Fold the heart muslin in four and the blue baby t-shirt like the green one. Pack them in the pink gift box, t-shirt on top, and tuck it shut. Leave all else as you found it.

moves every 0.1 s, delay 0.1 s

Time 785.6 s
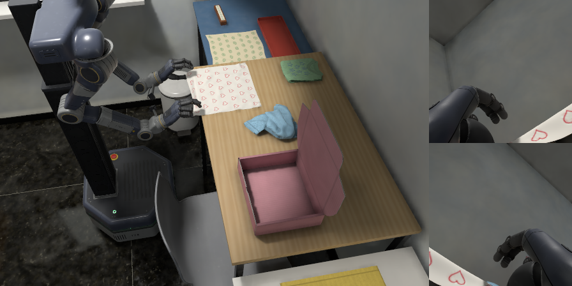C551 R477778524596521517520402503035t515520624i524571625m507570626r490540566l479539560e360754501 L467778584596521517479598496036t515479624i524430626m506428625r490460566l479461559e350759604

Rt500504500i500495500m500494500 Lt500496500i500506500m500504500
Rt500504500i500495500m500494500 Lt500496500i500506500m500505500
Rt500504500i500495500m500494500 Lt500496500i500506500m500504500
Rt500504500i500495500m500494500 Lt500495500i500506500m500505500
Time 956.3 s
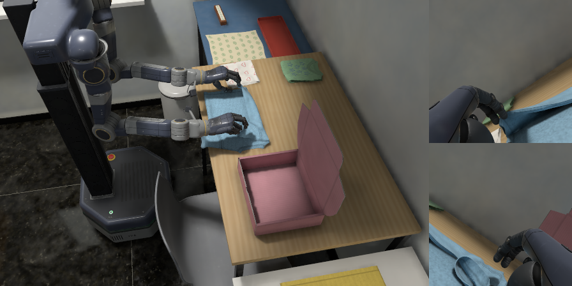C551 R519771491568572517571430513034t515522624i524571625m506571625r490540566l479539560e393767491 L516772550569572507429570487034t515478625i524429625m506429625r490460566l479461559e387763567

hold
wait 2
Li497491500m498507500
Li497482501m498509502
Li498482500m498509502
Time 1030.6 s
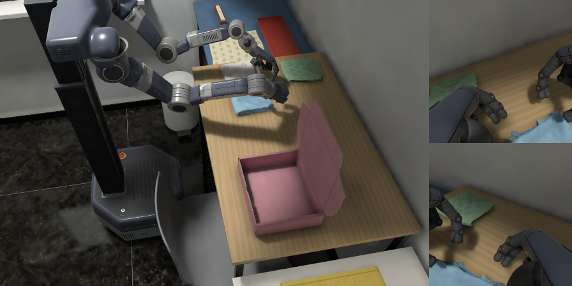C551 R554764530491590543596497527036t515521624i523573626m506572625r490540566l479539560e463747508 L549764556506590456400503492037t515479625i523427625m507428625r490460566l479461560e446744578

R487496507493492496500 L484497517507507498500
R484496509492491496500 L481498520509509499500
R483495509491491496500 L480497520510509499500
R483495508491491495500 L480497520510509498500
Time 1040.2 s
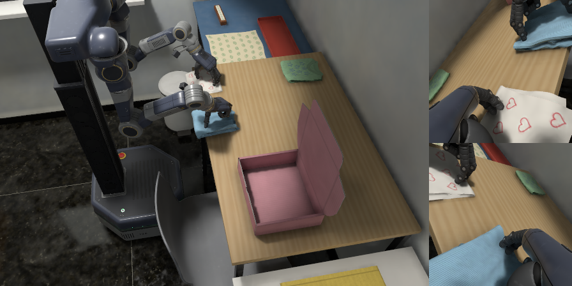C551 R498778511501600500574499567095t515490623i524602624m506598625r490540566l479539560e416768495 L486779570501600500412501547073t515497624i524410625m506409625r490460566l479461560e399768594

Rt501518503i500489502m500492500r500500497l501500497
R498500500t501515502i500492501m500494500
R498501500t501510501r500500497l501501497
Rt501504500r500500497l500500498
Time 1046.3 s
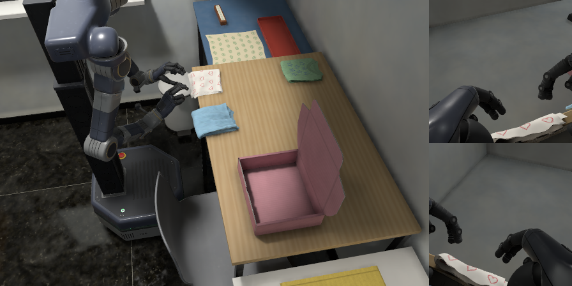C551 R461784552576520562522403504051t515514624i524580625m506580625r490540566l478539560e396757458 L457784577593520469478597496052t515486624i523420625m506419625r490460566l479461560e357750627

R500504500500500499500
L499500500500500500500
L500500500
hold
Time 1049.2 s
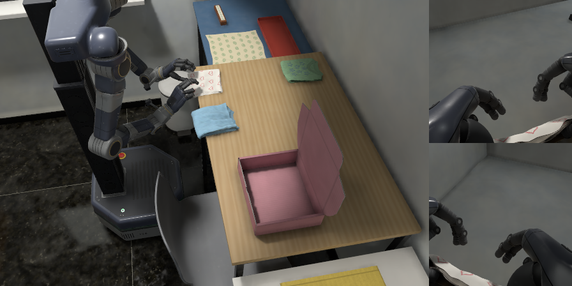C551 R472778555577518562520402504051t515514624i524580625m506580625r490540566l478539560e398760462 L468778578593518469480598496052t515486624i523420625m506419625r490460566l479461560e361753625

hold
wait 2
Rt500505500i500496500m500496500 L499501500t500496500i500504500m500504500
R499501500i500495500m500495500 Lt500495500i500505500m500505500
R499502500t500505500i500495500m500495500 L499501499i500505500m500505500
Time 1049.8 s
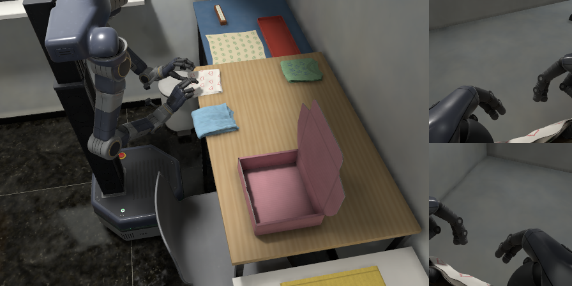C551 R472777556577518562520402504050t515514624i524579625m506579625r490540566l478539560e398760462 L468778578593518469480598496051t515486624i523420625m506420625r490460566l479461560e361753626

R499502500t500504500i500495500m500495500 L499501499t500496500i500505500m500505500
Rt500504500i500495500m500495500 L500502500t500496500i500505500m500505500
R499501500t500504500i500495500m500495500 L500502500i500505500m500505500
R499502500t500504500i500495500m500495500 L499502499t500497500i500504500m500505500
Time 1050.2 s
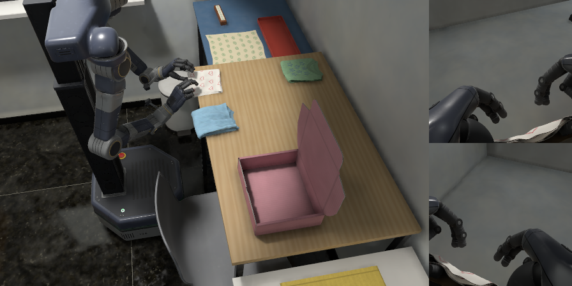C551 R472778556577518562520402504037t515520624i524573625m506572625r490540566l478539560e399760462 L468778578593518469480598496038t515480624i523427625m506427625r490460566l479461560e361753626

Rt500504500i500495500m500495500 Lt500496500i500504500m500505500
R499501500t500504500i500495500m500495500 L499501500i500504500m500505500
R499501500t500504500i500495500m500495500 L499501500t500496500i500504500m500505500
R499502500t500505500i500495500m500495500 L499502499t500496500i500505500m500505500
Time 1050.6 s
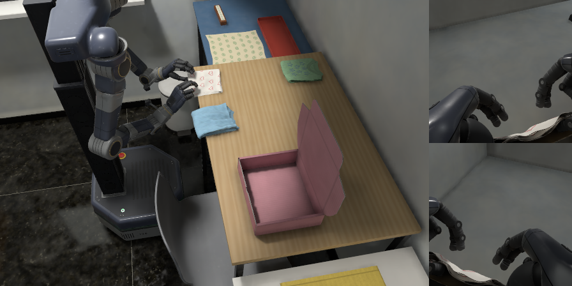C551 R472779556577518562520402504026t515525624i524566626m506566625r490540566l478539560e399760462 L468779578593518469480598496028t515476624i523433625m506433625r490460566l479461560e362753625

Rt500505500i500494500m500495500 Lt500496500i500505500m500505500
R499501500t500505500i500494500m500495500 L499501500t500496500i500505500m500505500
R499501500t500505500i500494500m500495500 L499501500t500496500i500505500m500505500
R499502500t500505500i500494500m500495500 L499502499t499496500i500505500m500505500
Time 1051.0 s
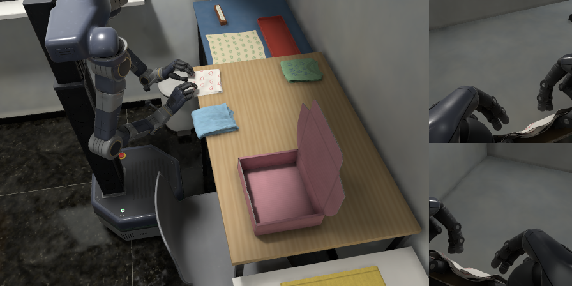C551 R472780556577518562520402504014t515530625i524559626m506560625r490540566l478539560e399760463 L468780578593518469480598496018t516472624i523438625m506440625r490460566l479461560e362754625

Rt500505500i500494500m500495500 Lt499496500i500505500m500505500
R500501499t500505500i500494500m500495500 L500501500t500496500i500505500m500505500
R499501499t500505500i500493499m500495500 L500501500t500495500i500505500m500505500
R499501500t500505500m500494500 Lt500495500i500505500m500506500
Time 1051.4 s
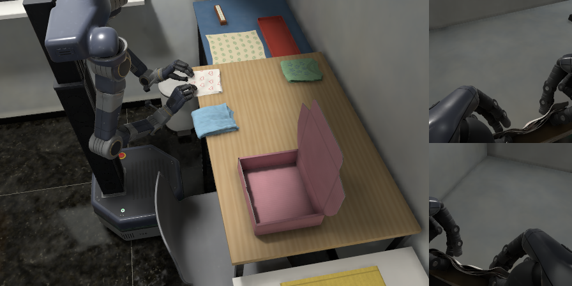C551 R472781556577518562520402504002t515536625i524553626m506554626r490540566l478539560e399760463 L468780578593518469480598496007t515467624i524444626m506446626r490460566l479461560e362754625

Rt500507499i499495498m500494499 L499500499t500495500i500506500m500506500
Rt500512497i498494498m500494497 Lt500495500i500506499m500505499
Rt503529488i495486494m498486492r500500497l501500498 Lt500493499
Rt505542477i492479489m497480486 Lt501488496i498506498m499507496l500500499
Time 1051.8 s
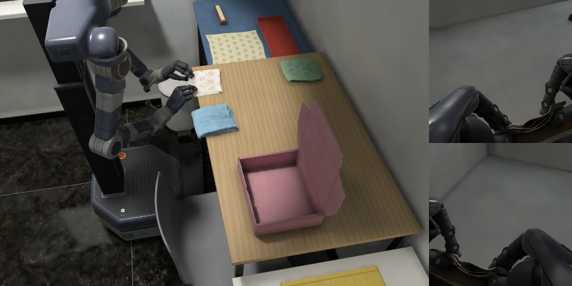C551 R472781556577518562520402504000t515536626i525550626m507552627r490540566l478539560e399760463 L468781578593518469480598496001t515465625i524450626m506449627r490460566l479461560e362754625

Rt506547473i491477488m495477485r500500497l501500497 Lt503472488i495513494m498515491r500500498l500500498
Rr500500497 Lt505459478i493520490m497522486r500500497l501500497
Rr500500497l501500497 Lt507455474i493523488m497524484r500500497
Ri491477488r500500497 Lr500500497l501499497
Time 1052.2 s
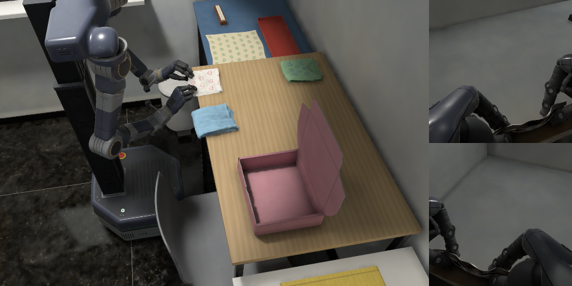C551 R472781556577518562520402504000t515537625i525550626m507552627r490540563l479539557e399760463 L468781578593518469480598496000t514464625i522450626m507450627r490460564l479461558e362754625

Rr500500497l500500498 Lr500500497
Rr500501497l500500498 Lr500500497l501500498
Rm496476484l500500498 Lr500500497l500500498
Rr500501498l500501498 Ll500500498
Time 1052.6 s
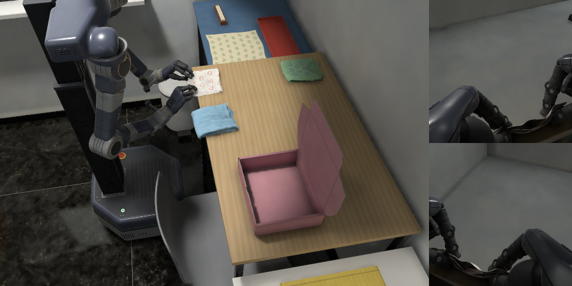C551 R472781556577518562520402504000t515537625i525549625m507552627r490540559l479539554e399760463 L468781578593518469480598496000t515464625i524450626m506450626r490460561l479460555e362754625

Lr500499497l500500498
Rr500501499e491500505 Ll500499498
Rl500501499e484500510
Rr499501499e483499511 Lr499499499
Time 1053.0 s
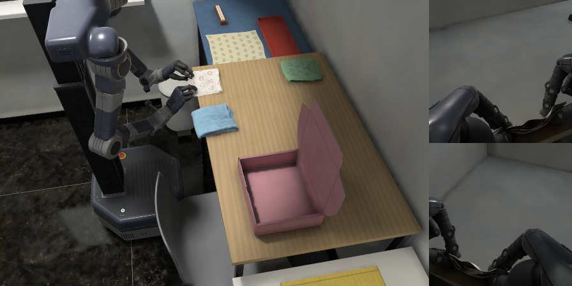C551 R472781556577518562520402504000t515537625i525549625m507552627r490541557l479540552e397760464 L468781578593518469480598496000t515464625i524450626m506450626r491459557l479460552e362754625

Rr499501499l500501499e485499511 Ll500499499
Re485499511 Lr499498499
R500500499r500501499e485499512
Re486499512
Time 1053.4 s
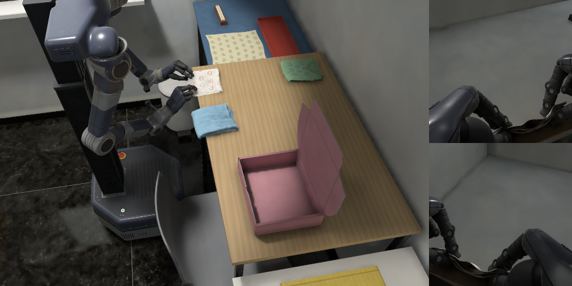C551 R472781556577518562520402504000t515537625i525549625m507552627r490542556l478541551e390760469 L468781578593518469480598496000t515464625i524450626m506450626r490458556l478459551e362754625

Re487499513
Re487499514
Re487498515
Re488498515
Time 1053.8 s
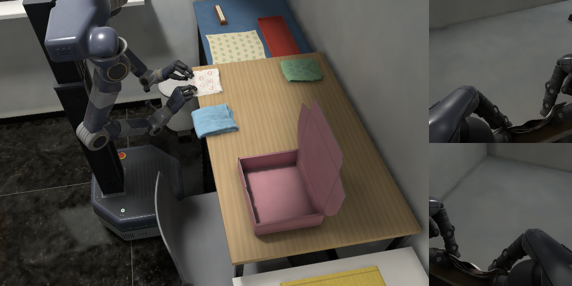C551 R472781556577518562520402504000t515537625i525549625m507552627r490543556l478542551e384759474 L468781578593518469480598496000t515464625i524450626m506450626r490457556l478459551e362754625

R501497500500500501500e489497512 L501498500500500501500
R505491500499500504500e489496505 L505491500499500504500
R508483501499500507500 L509484501499500508500
R512476501499500510500 L512478502498500511500i492522488
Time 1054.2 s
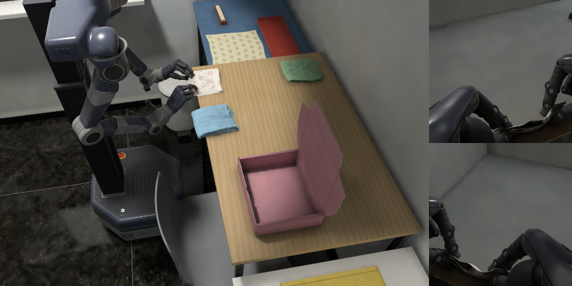C551 R472779556576521562523403504000t515537625i525549625m507552627r490543556l478542551e379758479 L469779578593520469477597496000t515464625i524450626m506451626r490457556l478459551e361753625

R516473502498500512500t506545474i491479489m497476485 L516474502498500512500t506457476i492522489m497522486
R516473501498500513500t505538481i493482491m497480488 L516473502498500512500t504464483i494518492m497518489r500499499
R516474501498500512500t505541479i492481491m497478487 L516473503498500512500t503468486i494516493m498516490
R517474502498500512500t505538481i493483491m498480488 L516474503498500512500
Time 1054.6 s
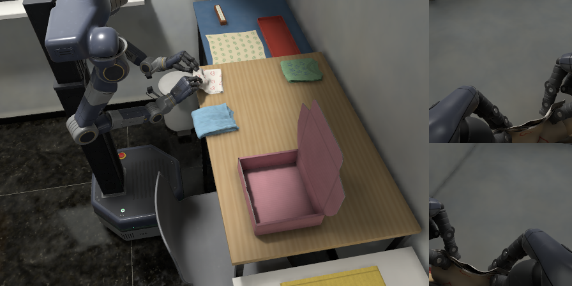C551 R479769557571535561539408507000t515537625i525549625m507552627r490543556l478542551e375756477 L475769579588535468461592493000t515464625i524451625m507451626r490457556l478459551e356749627

R518474502498500512500i493482491m497480488 L517475503499500512500t503473490i496512495m498513493l500499499
R517475502498500511500t503531487i495487494m498484491r500501499 L518475503499500512500t503469487i494512494m498515491l500499500
R517476502498500511500t503526490i495489495m499486493 L517475503498500511500t503473489i495510495m498513492
R517475502498500511500t503527489i496487494m498486492 L517475502498500511500t504469487i494511495m498515491
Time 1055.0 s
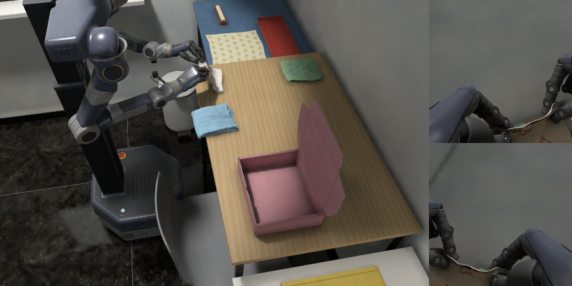C551 R486758558564549560555417510000t515537625i524549625m507552627r490543555l478542551e377757480 L482759580580550467445583490000t515465625i526453625m506451626r490457555l478458550e355751622

R517475502498500511500t504532486i496484493m499484491 L517475502498500511500t505464484i493512494m497516490
R517475502499500510500t505536483i493483492m500482489r500500501 L516475502499500510500t505461481i492515493m496518489
R517475501499500509500t504540480i491483492m497480488 L516475503499500509500t505461480m497518488
R515474501498500509500t504536483i492485493m497482489 L515475503499500509500t504468486i494513494m497515491
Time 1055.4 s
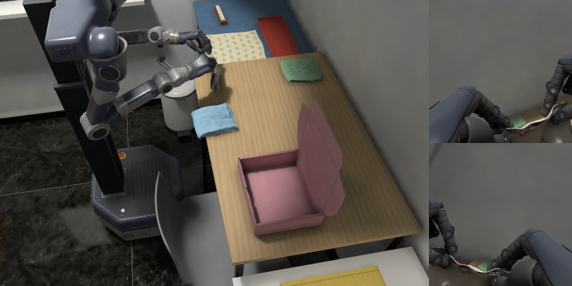C551 R493748560555560558567427512000t515537626i526548625m507552627r490543555l478542551e385762489 L489748582572560465433573488000t514464625i525452625m507452626r490457555l478458551e362760606

R513473501498500508500t505540480i492483492m497480488 L513474503499500508500t505465484i494515493m497516490
R510472500499501507500t506544476i492480490m496478486 L510473503499500507500t505462481i493517492m497518489
R508471500499501506500t507547473i491479489m496477485 L508472502499500506500t506458478i492518491m497520487
R506470500499500504500 L505471502500500505500t507455474i491519490m496522485
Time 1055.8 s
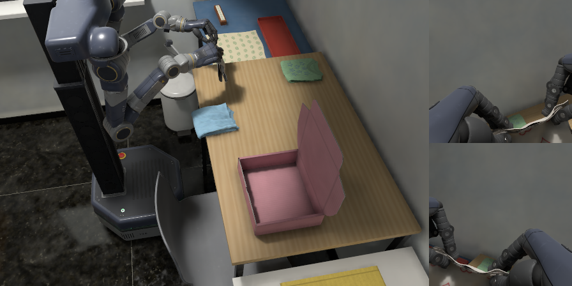C551 R499737561547568556576436514000t515537626i525548625m507551627r490543556l478542551e407767490 L495737583564567463425564486000t515465625i525453625m507452626r490457555l478458551e381767598

R504473499499500503500 L503473502500500504500
R502480499499500503500 L502481502500500503500
R501487499 L501489501
R500494499
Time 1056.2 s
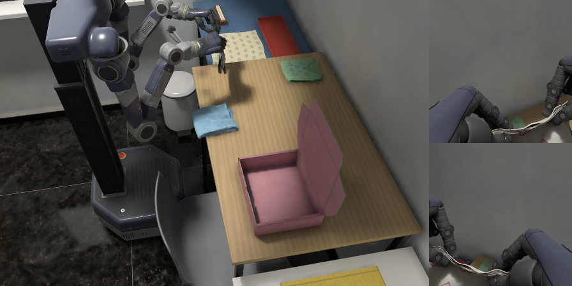C551 R501726561543571555579441514000t514537626i524548625m507551627r490543556l478542551e428766489 L498726583560571463421559486000t514464625i525452625m506452626r490457555l478458551e400768593

hold
hold
L499501501
hold
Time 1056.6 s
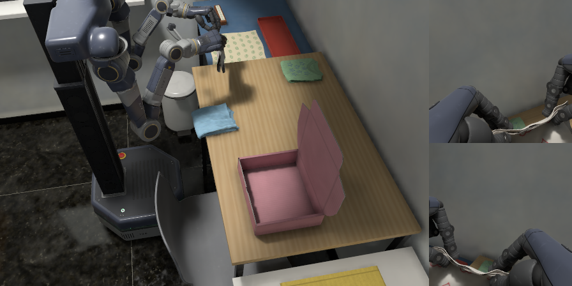C551 R501725561543571555579441515000t514537626i524549625m507551627r490543556l478542551e430766489 L498725583560571463421559486000t515464625i525452625m506452626r490457555l478458551e402767593

hold
hold
hold
hold
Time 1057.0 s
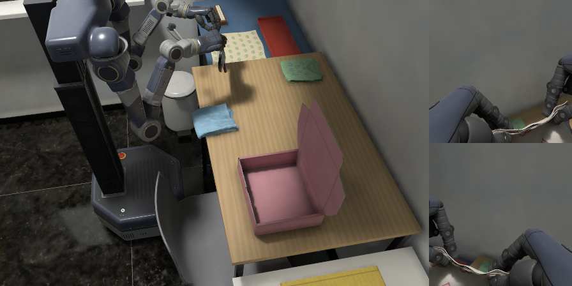C551 R501725561543571555580441515000t514537626i524549625m507551627r490543556l478542551e430766489 L498725583560571463421559486000t515464625i525452625m506452626r490457555l478458551e402767593

hold
B498498500
B491492500
B481482500
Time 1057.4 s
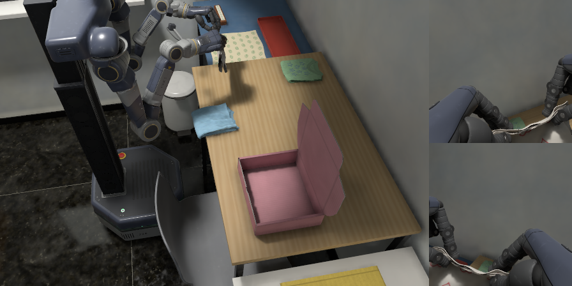C551 R501725561543572555580441515000t514537626i524549625m507551627r490543556l478542551e430766489 L498725583560571462421559486000t515464625i525452625m506452626r490457555l478458551e401767593

B471473500
B464466501
B458462501
B455459501
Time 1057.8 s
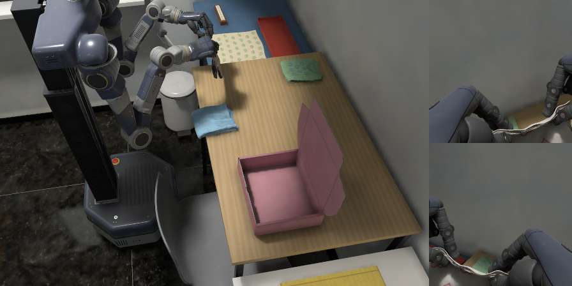C551 R492725549543572555579441515000t514537626i524549625m507551627r490543556l478542551e420766476 L488725571560571462421559486000t515464625i525452625m506452626r490457555l478458551e392767580

B455459500
B457460500
B461464500
B467469501
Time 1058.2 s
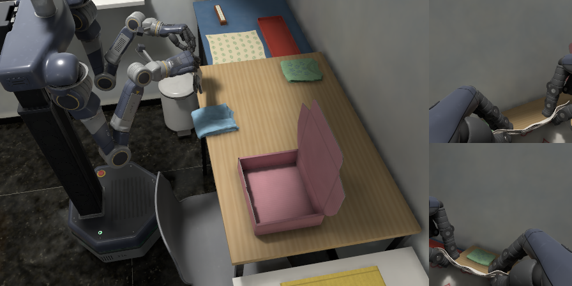C551 R475725527543571555579441515000t514537626i524549625m507551627r490543556l478542551e405766455 L472725549560571463421559486000t515464625i525452625m506452626r490457555l478458551e376767559

B474476501
B484485500
B494494500
B500494500
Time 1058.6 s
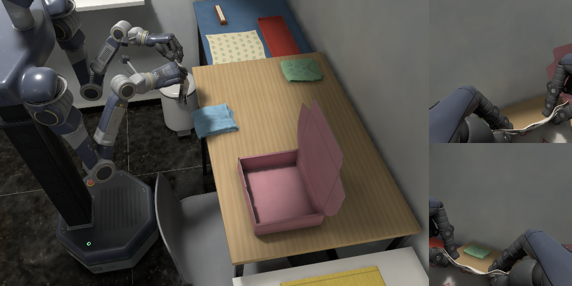C551 R465725514543571556579441515000t514537626i524549625m507551627r490543556l478542551e395766443 L462724536560571463421560486000t515464625i525452625m506452626r490457555l478458551e366767546

B501484500
B500472500
B499460500
B499451499
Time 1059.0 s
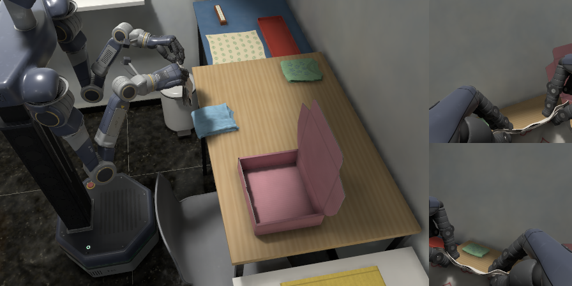C551 R468725511542572555580441515000t514537626i524549625m507551627r490543556l478542551e396766436 L464725533560571462421559485000t515464625i525452625m506452626r490457555l478458551e368767540

B500444499
B500439500
B500437500
B500437500
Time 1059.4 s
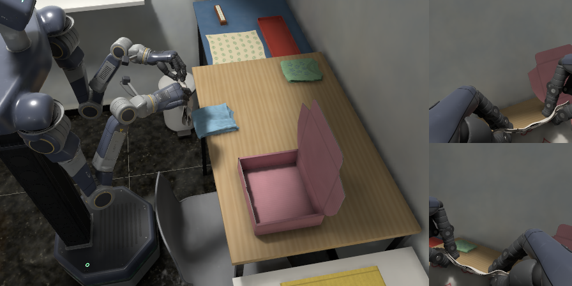C551 R471725485543571555579441515000t514537626i524549625m507551627r490543556l478542551e400766413 L467725507560571463421559486000t515464625i525452625m506452626r490457555l478458551e372767517

B500439500
B500443500
B500450500
B500458500
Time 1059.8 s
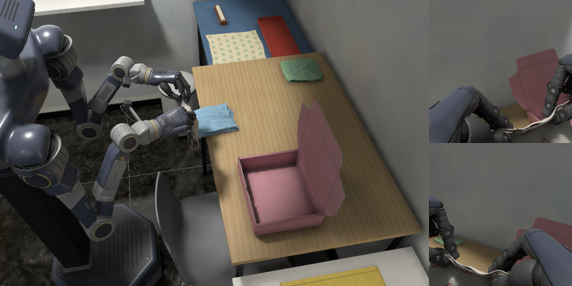C551 R476725458543571556579441515000t514537626i524549625m507551627r490543556l478542551e405766387 L472725480560571463421559486000t515464625i525452625m506452626r490457555l478458551e376767490

B500467500
B500478500
B500490499
B505494494
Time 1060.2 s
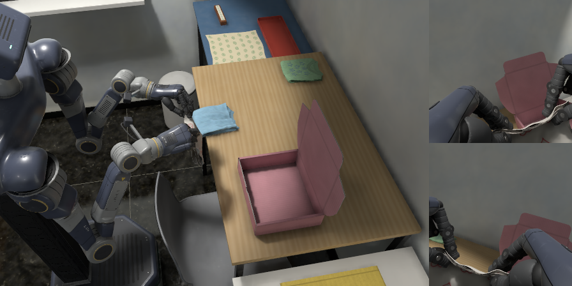C551 R479725443543571556580441515000t514537626i524549625m507551627r490543556l478542551e408766372 L475725465560571463421559486000t515464625i525452625m506452626r490457555l478458551e379767475

B516487484
B527476474
L506503494501500501500 B534468466
B536466464
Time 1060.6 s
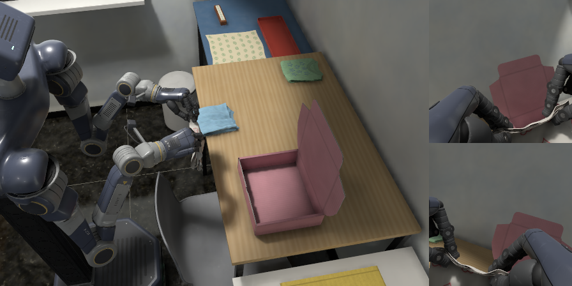C551 R485724436546572553580441512000t514537626i524549625m507551627r490543556l478542551e413766365 L482724458559570460421560488000t515464625i525452625m506452626r490457555l478458551e388767470

L501501497 B532470468
B522480478
Li491520489 B509491490
hold
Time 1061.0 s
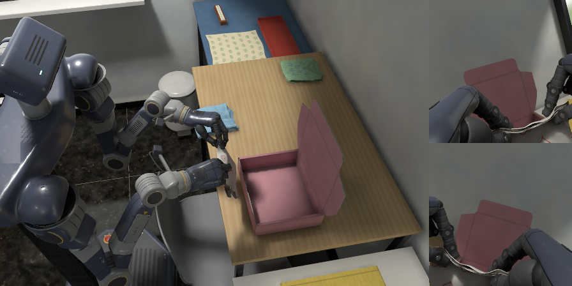C551 R504726410549571550581442503000t514537626i524549625m507551627r490543556l478542551e422766350 L504725433554572455419559497000t515464625i525452625m506452626r490457555l478458551e408767457

hold
hold
hold
hold
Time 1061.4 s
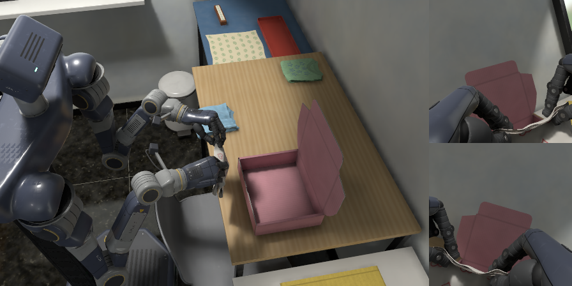C551 R501724412550571549580441504000t514537626i524549625m507551627r490543556l478542551e422766350 L501724435554571455420559497000t515464625i525452625m506452626r490457555l478458551e408767457

hold
hold
hold
hold
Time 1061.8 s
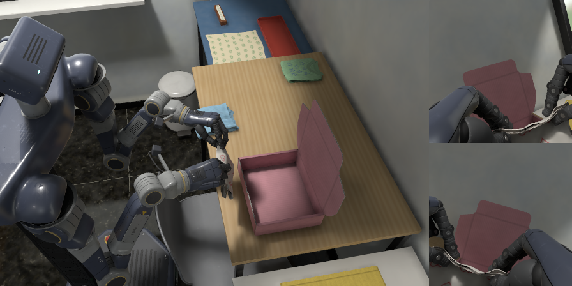C551 R503725411550571549581441503000t514537626i524549625m507551627r490543556l478542551e422766350 L502725434554571455419559497000t515464625i525452625m506452626r490457555l478458551e409767457

R499500500 L499500500500500500500
hold
hold
hold
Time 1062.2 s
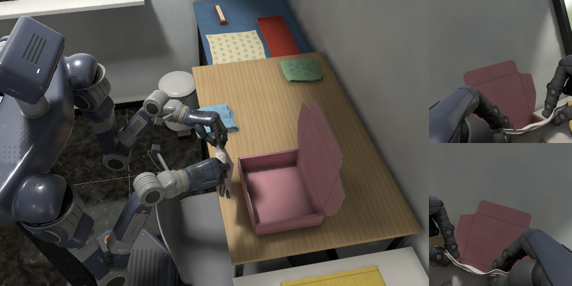C551 R503725411550571549581441503000t514537626i524549625m507551627r490543556l478542551e422766350 L502724434554571455419559497000t515464625i525452625m506452626r490457555l478458551e409767456

hold
hold
hold
R500500499
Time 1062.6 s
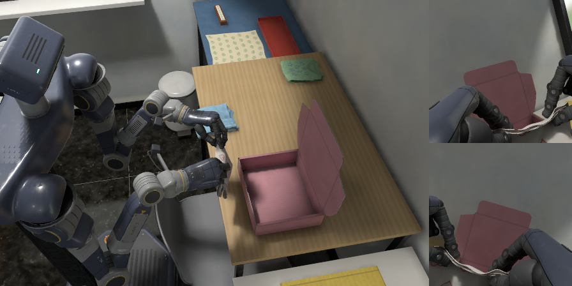C551 R502725411550571549581441503000t514537626i524549625m507551627r490543556l478542551e422766350 L502724434554571455419559497000t515464625i525452625m506452626r490457555l478458551e409767456

hold
hold
hold
hold
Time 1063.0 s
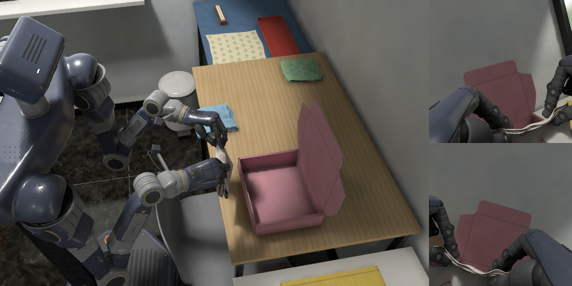C551 R503725411550571549581441503000t514537626i524549625m507551627r490543556l478542551e422766350 L502724434554571455419559497000t515464625i525452625m506452626r490457555l478458551e409767456

hold
hold
R506500500 L506501500
R513500499500499500500 L513501500
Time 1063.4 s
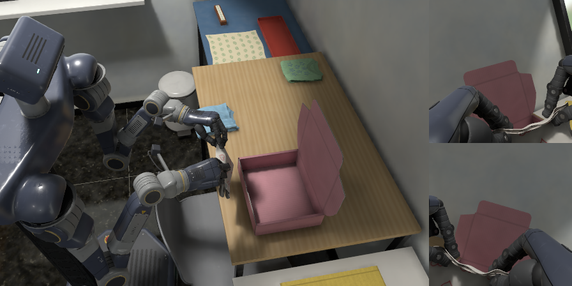C551 R503725411550571549581441503000t514537626i524549625m507551627r490543556l478542551e422766350 L502724434554571455419559497000t515464625i525452625m506452626r490457555l478458551e409767456

R521500499 L519501500501499500500
R525500499500499500500 L523502499501498500500
R526500499 L525502499
R526500499500499499500 L524501500500499500500
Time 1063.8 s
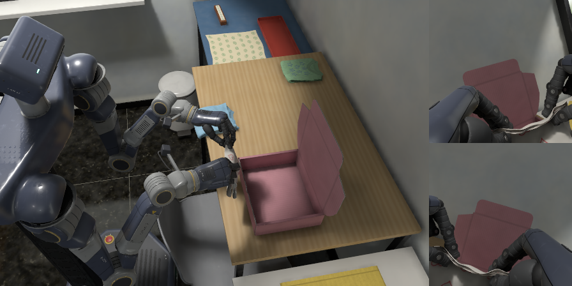C551 R511725411549572549581441505000t514537626i524549625m507551627r490543556l478542551e429764349 L510724434554571456419559496000t515464625i525452625m506452626r490457555l478458551e415766454

R526500499 L524501500500498500500
R526500499500499500500 L524501500
R526500499 L525502499501499499500
R527500499500499500500 L525502500501498500500
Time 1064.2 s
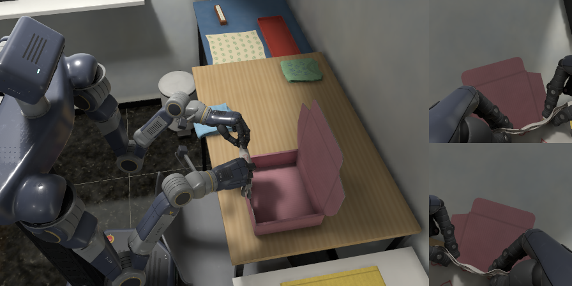C551 R522725412548572550581441506000t514537626i524549625m507551627r490543556l478542551e436761347 L521725434555571457419559494000t515464625i525452625m506452626r490457555l478458551e423764452

R526501500 L524503500
R526502500501499499500e515491495 L524504500500498500500
R526503500501498499500 L524505501
R526503500 L524505500501498499500
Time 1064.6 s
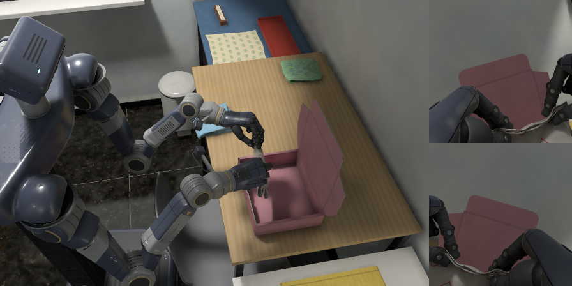C551 R534726412548572551581441507000t514537626i524549625m507551627r490543556l478542551e443757346 L532726434556572458419558492000t515464625i525452625m506452626r490457555l478458551e430762450

R526504501500499500500 L524506501501498499500
R525506501500498500500 L523508501500498500500
R525506501 L523508501500498500500
R525506501501498499500 L523508502500498500500
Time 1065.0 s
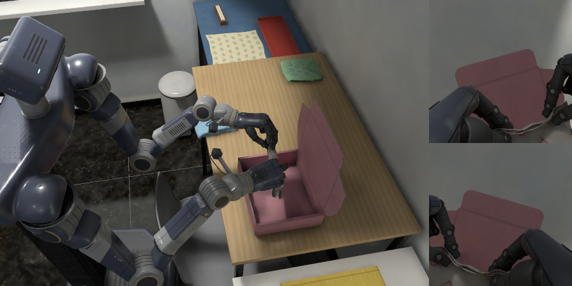C551 R545728413546572552581442510000t514537626i524548625m507551627r490543556l478542551e450753345 L542728435557572460420559490000t515464625i525452625m506452626r490457555l478458551e435759449

R525507502501498499500 L522509502500498499500
R525509502500498500500 L522511501500498499500
R523512502500498500500 L521514501501498500500
R521514502500498499500 L519517501501498500500
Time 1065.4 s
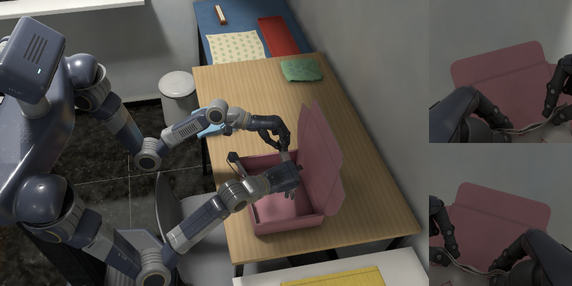C551 R556732414544572553580442512000t514537626i524548625m507551627r490543556l478542551e455748345 L553731436558571461420559488000t515464625i525452625m506452626r490457555l478458551e440757449

R518517502500498499500 L515520501500498500500
R516520502501498500500 L513522502500498500500
R513522502 L511523502500498500500
R511522502500499499500 L509523501500498500500
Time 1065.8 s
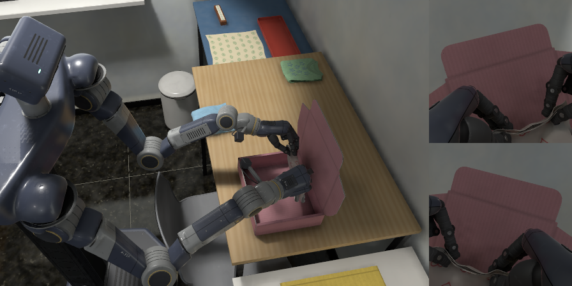C551 R564739415543572555580442515000t514537626i524548625m507551627r490543556l478542551e459745344 L560738437559572463420559486000t515464625i525452625m506452626r490457555l478458551e441756449

R508516501500499499500 L506519501
R505510500e505494497 L503513500500499499500
R502505500 L500508500
hold
